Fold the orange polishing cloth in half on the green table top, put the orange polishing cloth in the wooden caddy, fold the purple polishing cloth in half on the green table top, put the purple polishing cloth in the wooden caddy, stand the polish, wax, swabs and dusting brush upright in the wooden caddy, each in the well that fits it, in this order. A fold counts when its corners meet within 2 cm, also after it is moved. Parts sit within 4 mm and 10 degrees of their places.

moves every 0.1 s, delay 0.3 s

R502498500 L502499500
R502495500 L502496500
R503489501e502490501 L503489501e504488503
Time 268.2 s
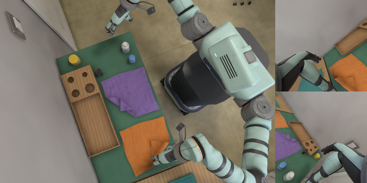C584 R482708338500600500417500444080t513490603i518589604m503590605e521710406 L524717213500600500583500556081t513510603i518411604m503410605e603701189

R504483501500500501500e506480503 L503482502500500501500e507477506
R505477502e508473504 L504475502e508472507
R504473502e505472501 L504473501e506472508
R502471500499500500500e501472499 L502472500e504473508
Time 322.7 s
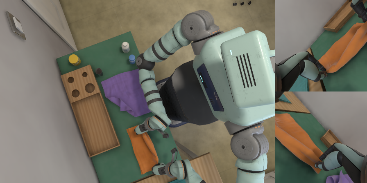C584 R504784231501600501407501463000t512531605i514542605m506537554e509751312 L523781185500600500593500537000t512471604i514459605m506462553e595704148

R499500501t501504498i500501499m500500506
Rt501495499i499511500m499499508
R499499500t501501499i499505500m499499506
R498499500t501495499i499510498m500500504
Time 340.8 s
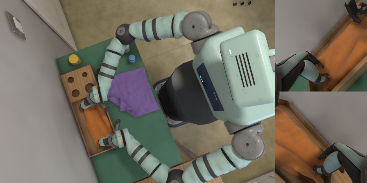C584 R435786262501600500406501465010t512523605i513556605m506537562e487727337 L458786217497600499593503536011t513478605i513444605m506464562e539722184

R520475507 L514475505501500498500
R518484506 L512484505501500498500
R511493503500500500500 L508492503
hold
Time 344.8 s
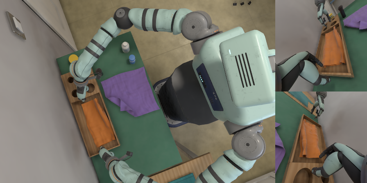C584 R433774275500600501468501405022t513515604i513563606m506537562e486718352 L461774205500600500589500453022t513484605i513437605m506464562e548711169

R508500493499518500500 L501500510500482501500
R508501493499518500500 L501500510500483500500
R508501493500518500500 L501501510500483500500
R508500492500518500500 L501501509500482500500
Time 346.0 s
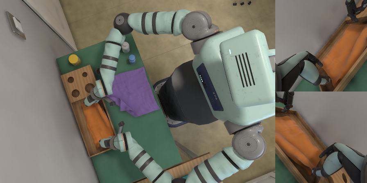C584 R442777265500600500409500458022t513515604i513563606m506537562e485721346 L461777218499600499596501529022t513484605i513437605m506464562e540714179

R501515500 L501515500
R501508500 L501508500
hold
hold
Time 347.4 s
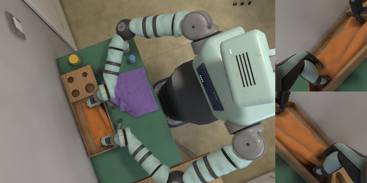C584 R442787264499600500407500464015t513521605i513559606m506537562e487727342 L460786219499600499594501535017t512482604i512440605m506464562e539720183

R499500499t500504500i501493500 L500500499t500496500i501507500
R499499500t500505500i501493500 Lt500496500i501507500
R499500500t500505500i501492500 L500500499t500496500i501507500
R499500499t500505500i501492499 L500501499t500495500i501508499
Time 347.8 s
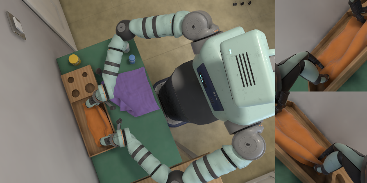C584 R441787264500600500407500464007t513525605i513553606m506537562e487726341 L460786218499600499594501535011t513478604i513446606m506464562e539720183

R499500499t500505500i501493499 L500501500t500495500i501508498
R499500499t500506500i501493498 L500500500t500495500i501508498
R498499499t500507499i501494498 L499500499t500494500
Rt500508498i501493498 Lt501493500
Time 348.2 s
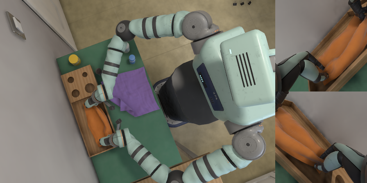C584 R440787264500600500407500464000t513530605i514546606m506537562e487726341 L459786218499600499594502535003t513474605i513453606m506464562e539720183

Rt501513495i502487495m500500498 Lt500495498
Rt501517493i503483493m500500497 Lt501489497i502509497m500500499
R500498500 L501499499t502484494i503514494m500500497
R500497500m500500497 Lt502482494i503515493
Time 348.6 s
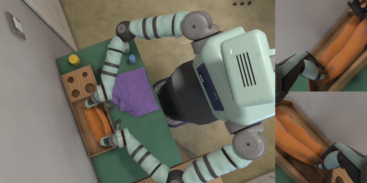C584 R440786263500600500407500464000t513531606i514544606m506537562e487726340 L459786218499600499594501535000t512472606i514458605m506464562e539720184

Lm500500497
R502493500m500500497 L501493500m500500497
R503484501e496491502 L503484500
R503478501m500500497 L504479501m500500497e499487495
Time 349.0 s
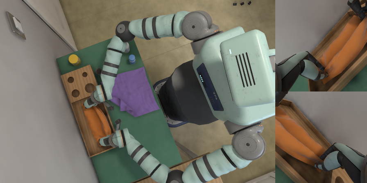C584 R439786263500600500407500464000t513530605i514543605m506537559e487726340 L459786218499600499594501535000t512471605i514458605m506464560e539720184

R504479501 L504479501
R503484500m500500498 L503484501m500500497
R502492500m500501498
Lm500499498
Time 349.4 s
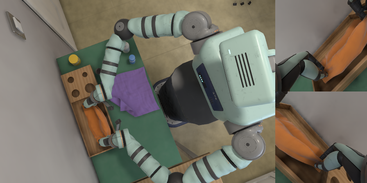C584 R440781263500600500407500464000t513530605i514543605m506537556e486723342 L459781218499600499594501535000t512471605i514458605m506463556e539717182

hold
hold
R500490500498500503500 L499490499499500503500
R498482499497500507500 L496481498498500507500
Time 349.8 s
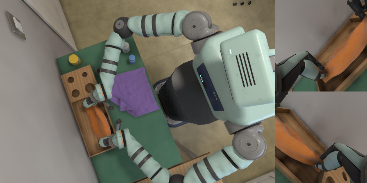C584 R440777263500600500407500464000t513530605i514543605m506538553e485721342 L460778218499600499594501535000t512471605i514458605m506463554e539715181

R496476498496500511500 L493475497496500510500
R494474498495501513500 L490473495495500513500
R490478497494501514500 L487477495495500515500
R487484495494500515500 L485484494495500515500
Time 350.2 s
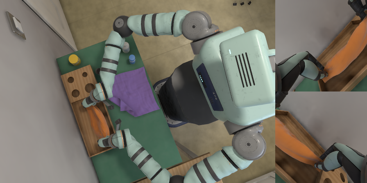C584 R439774263495600498407494464000t513530605i514543605m506538553e485720344 L458774218494600498593506535000t512471605i514458605m506462553e539713180

R485490493494500516500 L483490493494500515500e498504503
R484494493494500516500 L483494493494500516500e498507505
R484497494495500515500 L484496494495500515500e498510507
R485497494495500514500 L486497494495500514500e498510508
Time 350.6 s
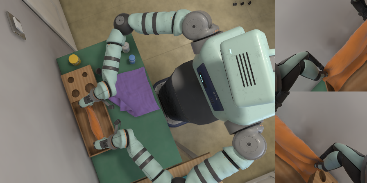C584 R434765261474596490410472467000t513530605i514543605m506538553e486721346 L452764215474596490590528534000t512470605i514458605m506462553e540713179

R490498496496500511500 L490499495496500511500
R494498498497500507500 L494498497497500507500
R498498498498500504500 L497498499
L500499500
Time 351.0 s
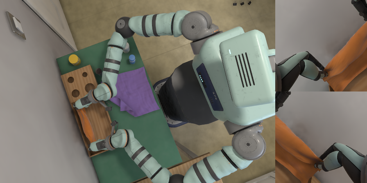C584 R426763258453587482419450470000t513530605i514543605m506538553e487725344 L443763212453587483581550531000t512470605i514458605m506462553e539716181

L501499500500500501500
hold
hold
hold
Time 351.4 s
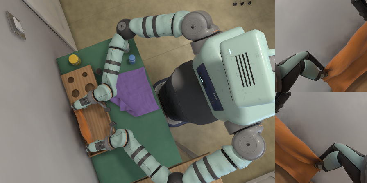C584 R424763257448583480422444471000t513530605i514543605m506538553e488727343 L441763211448583480578555529000t512470605i514458605m506462553e539718182

hold
hold
hold
hold
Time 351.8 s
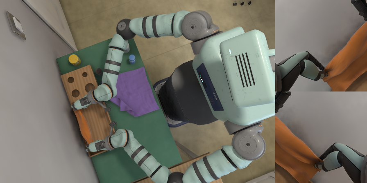C584 R424763257448583480422444471000t513530605i514543605m506538553e488727343 L441763211447583480578556529000t512470605i514458605m506462553e539718182

hold
hold
hold
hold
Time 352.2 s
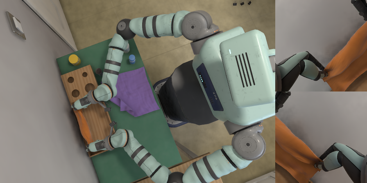C584 R424763257448583480422444471000t513530605i514543605m506538553e488727343 L441763211448583480578556529000t512470605i514458605m506462553e539718182

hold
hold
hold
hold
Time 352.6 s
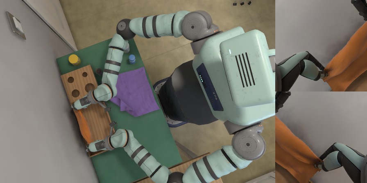C584 R424763257448583480422444471000t513530605i514543605m506538553e488727343 L441763211448583480578556529000t512470605i514458605m506462553e539718182

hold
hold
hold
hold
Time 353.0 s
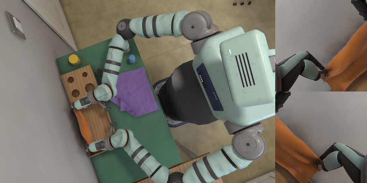C584 R424763257448583480422444471000t513530605i514543605m506538553e488727343 L441763211448583480578556529000t512470605i514458605m506462553e539718182

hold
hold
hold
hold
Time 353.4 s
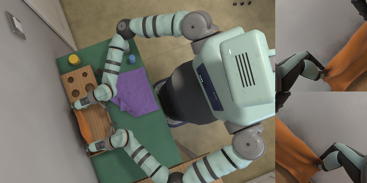C584 R424763257448583480422444471000t513530605i514543605m506538553e488727343 L441763211448583480578556529000t512470605i514458605m506462553e539718182

R505498502502500497500 L506498502501500497500
R510498504503500493500 L511498504503500493500
R515497506504500490500e496489505 L516497505504500489500
R519497507505500487500e495486506 L520497507505500487500
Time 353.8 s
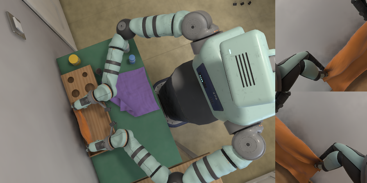C584 R424763257448583480422445471000t513530605i514543605m506538553e488727343 L441763211448583481578555529000t512470605i514458605m506462553e539718182

R521498508506500485500e495487505 L522498508506500485500
R522498508506500484500 L522498508506500484500
R522498508506500484500 L522498508506500484500
R521499508506499484500 L521499507505500484500
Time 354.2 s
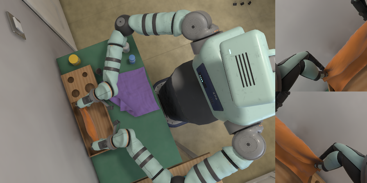C584 R431763260463592486414460468000t513530605i514543605m506538553e486723346 L449763214463592487586539533000t512470605i514458605m506462553e540715179

R518502507506499485500 L518502507505500485500e497490500
R515504505506500487500 L515504506505500487500
R510505504504500490500 L510505503504500490500
R505504502503500493500 L505504501503500493500
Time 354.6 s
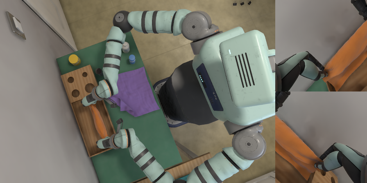C584 R441764264486599494408485465000t513530605i514543605m506538553e485719348 L458763218486599495593515535000t512470605i514458605m506462553e540711177

R497507499502500495500 L497507498502500495500
R490512495502500496500 L490512496501500496500
R486515494502500497500 L486515495501500496500
R484516494501500497500 L484516493502499497500
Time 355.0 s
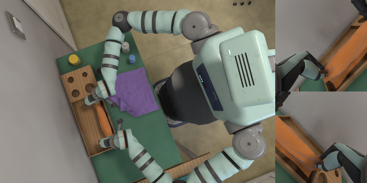C584 R444767265500600500407500464000t513530605i514543605m506538553e484717347 L462766219500600500594500535000t512470605i514458605m506462553e540709177

R484516494501500496500 L484516493502500497500
R485517494501500496500 L485517494501500496500
R486517494502500496500 L486517494501500495500
R488516495502500495500 L488517495502500495500
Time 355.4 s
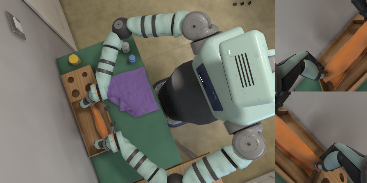C584 R438774263506600502407506464000t513530605i514543605m506538553e484719341 L455774216506600503593493536000t512470605i514458605m506462553e537712182

R491514496502501496500 L491515496502500496500
R494511497501501497500 L495512497501500497500
R498505499501500498500 L499506499
L501500500500500500500
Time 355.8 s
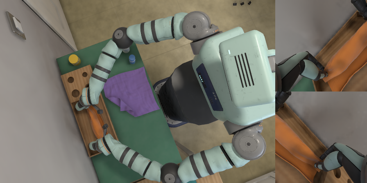C584 R431782261514599505408515465000t513530605i514543605m506538553e485722331 L449782214514599505592485535000t512470605i514458605m506462553e533716191

R501499501
hold
hold
R500498499 L499498499t502484494
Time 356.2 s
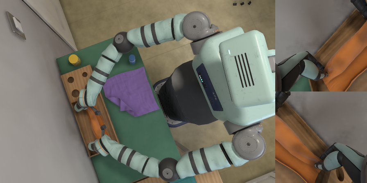C584 R430785260517598507408518465000t513530605i514543605m506538553e485722327 L448785213516598506592482535000t512470605i514458605m506462553e531718196

R498498499t501512496i502491496m500499502 L498497499t501489496i501509496m500500502
Rt500502498i499503499m500500505 Lt501498498i500497499m500501506
Rt500494499i498511500m500498507 L501498500t500505499i499488500
Rt500492500i498511500m500499507 Lt500506500i498487500m500500505
